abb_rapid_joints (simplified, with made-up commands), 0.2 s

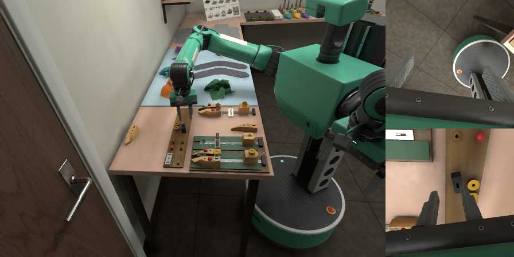R joints 112 37 -104 97 -73 87 -16, 597 -171 912, 0 0 -100, 96 -27 0, 35. L joints 149 74 -114 117 120 -112 46, 398 399 1058, 0 0 -100, 0 -100 0, 110. Torso joints 454. Base. Camera 828 599 1492, -25 -74 -63, -93 37 -7
T_ROB_R: MoveAbsJ [111.7,37.0,-103.9,97.1,-72.9,87.3,-16.4], v10, fine, tool0;
T_ROB_R: g_MoveTo 34.9;
T_ROB_L: MoveAbsJ [149.0,73.6,-114.3,116.8,119.5,-111.8,45.6], v10, fine, tool0;
T_ROB_L: g_MoveTo 110.0;
Set_torso [453.9];
Set_base [0.0,0.0,0.0];

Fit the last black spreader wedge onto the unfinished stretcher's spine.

T_ROB_R: MoveAbsJ [109.8,37.5,-104.6,96.2,-74.7,86.0,-18.3], v150, fine, tool0;
Set_base [-0.1,0.0,0.0];
